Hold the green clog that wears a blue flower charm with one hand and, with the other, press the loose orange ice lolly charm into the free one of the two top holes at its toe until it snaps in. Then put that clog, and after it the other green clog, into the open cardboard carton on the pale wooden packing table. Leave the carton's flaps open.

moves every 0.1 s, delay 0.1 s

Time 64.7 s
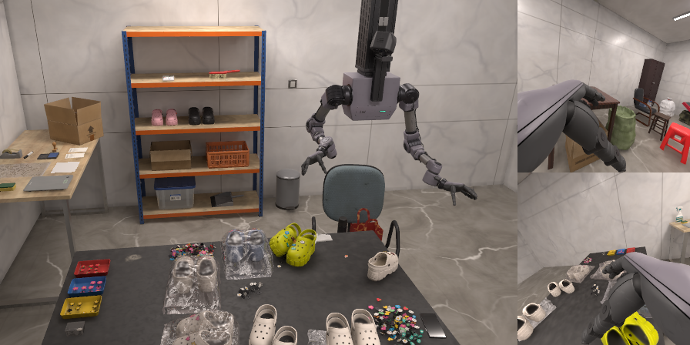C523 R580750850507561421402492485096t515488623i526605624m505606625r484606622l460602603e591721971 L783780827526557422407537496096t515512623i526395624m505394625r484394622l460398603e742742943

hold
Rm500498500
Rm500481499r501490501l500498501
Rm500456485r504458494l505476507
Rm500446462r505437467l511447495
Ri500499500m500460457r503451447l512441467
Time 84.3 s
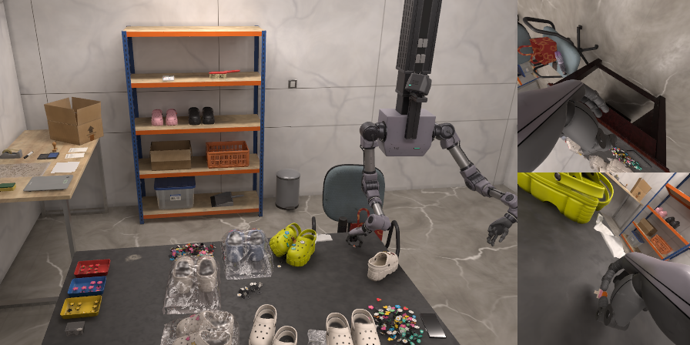C523 R643864843500600500421500562002t514532609i522555608m505545563r488542556l472540551e674797906 L817823789445539426535431437042t515482624i523425626m505425625r489459566l473462560e822778885

R508471495502490491500
R515479490503482484500
R521490485504473479500t503510495i500496499m500500499r500501500
R526497483503466475500
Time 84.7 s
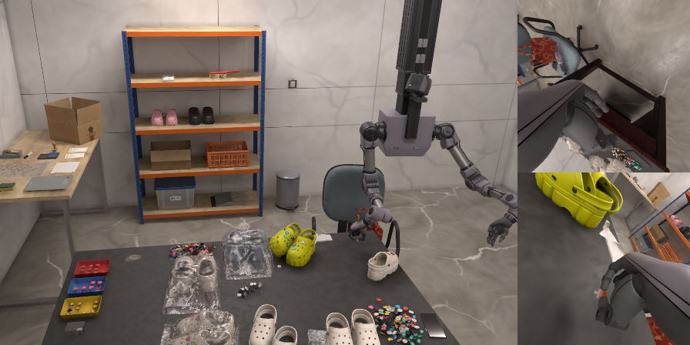C523 R649853840519598506410515542002t515533609i522555608m505545563r488543556l472540551e675797908 L817823789445539426536431437042t515482624i523425626m505425625r489459566l473462560e822778885

R528499483501463475500
R528497484499462476500
R528494484496460478500
R526492485494460480500
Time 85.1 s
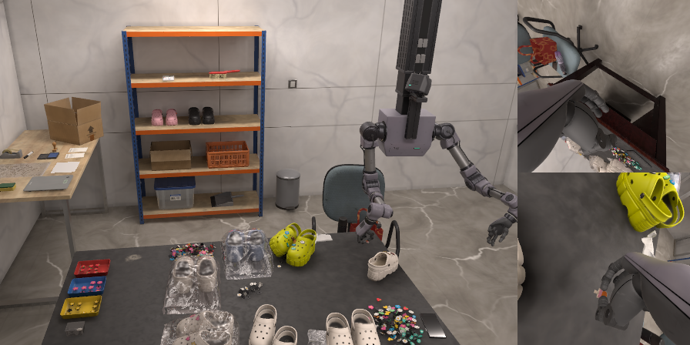C523 R661852834543587522411546491002t515533609i522555609m505545562r488543556l472540551e675797907 L817823789445539426536431437042t515482624i523425626m505425625r489459566l473462560e822778885

R526489485492459482500
R525487485490459483500
R524486485488460485500
R522485486485460487500
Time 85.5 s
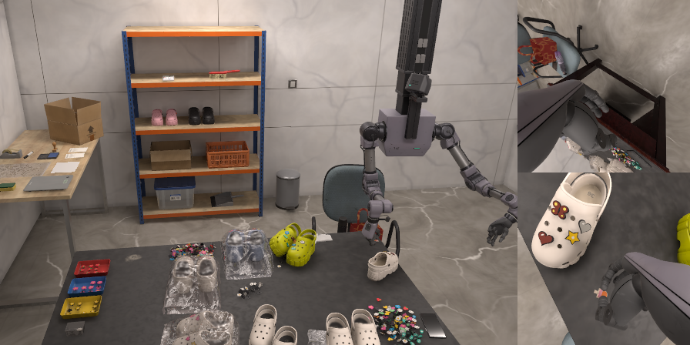C523 R671847829546581536439559446002t515533609i522555609m505545562r488543556l472540551e675797906 L817823789445539426535431437042t515482624i523425626m505425625r489459566l473462560e822778885

R522483486483459489500
R520482486481460491500
R519480485479461493500
R518480485477462494500
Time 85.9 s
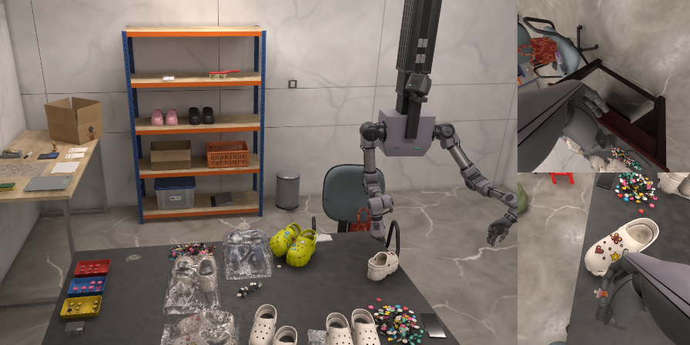C523 R680839822533586538497542409002t515533609i522555609m505545562r488543556l472540551e675797905 L817823789445539426536431437042t515482624i523425626m505425625r489459566l473462560e822778885

R518479484475463495500
R518477484473464497500
R517475484472466499500
R517474483470467500500
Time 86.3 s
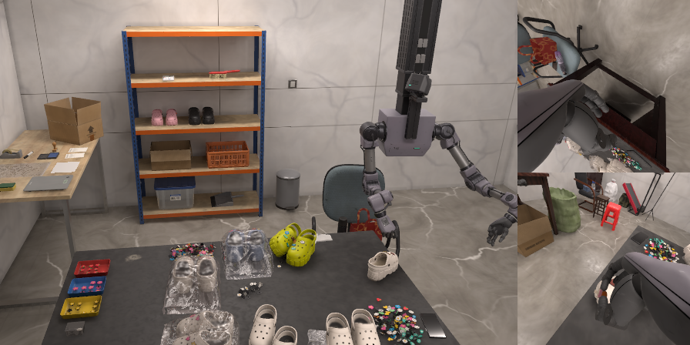C523 R687830814521596518546506411002t515533609i522555609m505545562r488543556l472540551e675797905 L817823789445539426536431437042t515482624i523425626m505425625r489459566l473462560e822778885

R516473483469469500500
R516472484469472501500
R513475487472477502500
R511479489477482502500
